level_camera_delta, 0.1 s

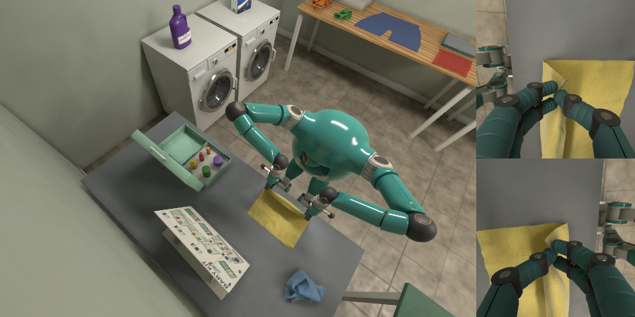R 219 1080 476, -4 100 -6, 63 7 77, 0, tips 0 -7 146, 12 3 147, -12 3 148. L 401 1078 321, -5 100 -7, -64 -8 -76, 0, tips 0 6 146, 12 -5 147, -12 -5 147. Base. Camera 1967, 4 86 51, 100 -5 0

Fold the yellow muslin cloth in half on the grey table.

R495500495498500502500t500513494i500491496m500489495 L496501495498500502500t500488494i500510495m500509496 B500500500
